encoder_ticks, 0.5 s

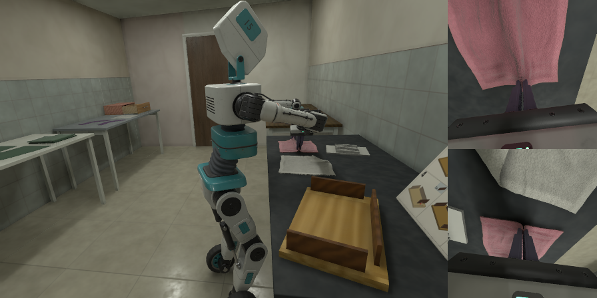R joints 73 2 -86 71 -108 61 2, 523 143 858, 18 41 -90, -92 40 0, 4. L joints 75 34 -76 59 63 -87 -90, 617 358 861, 10 22 -97, -92 40 0, 5. Torso joints 370. Base. Camera -308 -1098 1321, 25 92 -30, 96 -28 -5
2883,2072,1071,2851,825,2747,2068,4,2899,2439,1179,2715,2762,1053,1023,5,370,0,0,2048

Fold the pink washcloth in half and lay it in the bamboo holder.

2897,2075,1079,2860,833,2761,2071,2,2911,2442,1184,2722,2765,1036,1021,7,370,0,0,2048
